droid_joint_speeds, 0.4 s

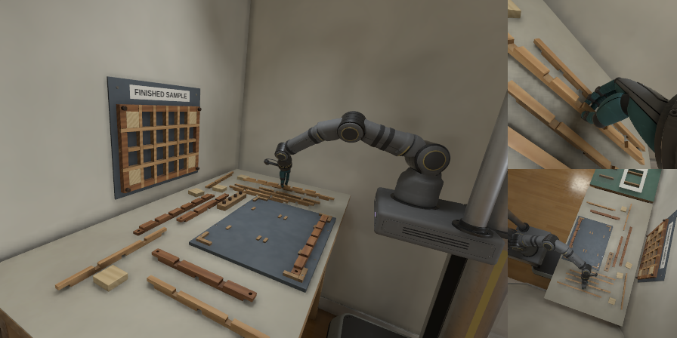R joints -15 68 -34 65 -7 53 96, 582 -140 843, 0 0 -100, -3 -100 0, 7, tips 13 30 104, 21 49 105, 5 50 104. Torso joints 582. Base. Camera 249 992 1236, 39 -88 -27, -90 -43 9

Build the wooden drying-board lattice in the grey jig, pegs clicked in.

[-0.48, -0.45, -0.04, 0.73, -0.23, -0.48, -0.15, 1.00, 0.000, 0.000, 0.000, 0.000, 0.000, 0.000, 0.000, 0.000, 0.000, 0.000, 0.000, 0.000, 0.000]
